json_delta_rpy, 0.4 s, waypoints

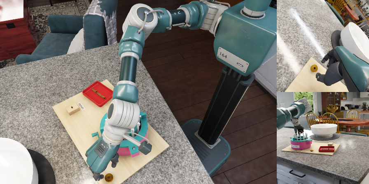R 715 30 75, -5 -2 -100, 99 11 -5, 20, tips 15 22 124, 15 72 125, 6 44 74, -10 40 66, -21 39 60. Base. Camera 785 282 721, -41 -52 -75, -78 62 -1

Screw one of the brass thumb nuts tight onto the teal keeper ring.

{"arm": {"position": {"x": 5.4, "y": 1.6, "z": -28.4}, "rotation": {"roll": -1.7, "pitch": -0.5, "yaw": 3.3}, "thumb": {"thumb_x": 0.1, "thumb_y": -0.2, "thumb_z": 0.0}, "index": {"index_x": -0.1, "index_y": 0.2, "index_z": 0.0}, "middle": {"middle_x": 0.0, "middle_y": 0.0, "middle_z": 0.5}, "little": {"little_x": 0.4, "little_y": 0.3, "little_z": -0.4}}}
